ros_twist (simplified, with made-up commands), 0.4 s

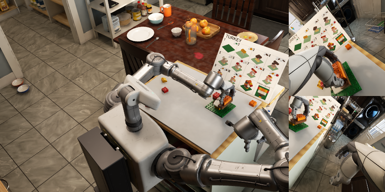R 502 -261 156, 0 0 -100, 100 0 0, 74, tips 11 6 134, 25 96 135, 7 96 135, -11 43 71. L 688 58 99, 1 1 -100, -100 -7 -1, 58, tips 12 -12 134, 26 -86 135, 7 -86 135, -11 -47 60. Base. Camera -313 -732 1291, 38 64 -67, 80 -59 -11

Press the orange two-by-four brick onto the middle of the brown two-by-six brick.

right_twist: {linear: {x: 0.000, y: 0.000, z: 0.000}, angular: {x: 0.00, y: 0.00, z: 0.00}}
right_gripper: {position: 0.075}
right_thumb: {thumb_x: 0.000, thumb_y: 0.000, thumb_z: 0.000}
right_index: {index_x: 0.000, index_y: 0.000, index_z: 0.000}
right_middle: {middle_x: 0.000, middle_y: 0.000, middle_z: 0.000}
right_ring: {ring_x: 0.000, ring_y: 0.000, ring_z: 0.000}
left_twist: {linear: {x: -0.002, y: 0.005, z: -0.016}, angular: {x: 0.01, y: 0.00, z: 0.00}}
left_gripper: {position: 0.043}
left_thumb: {thumb_x: 0.000, thumb_y: -0.008, thumb_z: -0.003}
left_index: {index_x: 0.001, index_y: 0.005, index_z: -0.001}
left_middle: {middle_x: -0.001, middle_y: 0.005, middle_z: -0.001}
left_ring: {ring_x: 0.000, ring_y: 0.000, ring_z: 0.000}
cmd_vel: {linear: {x: 0.000, y: 0.000}, angular: {z: 0.000}}
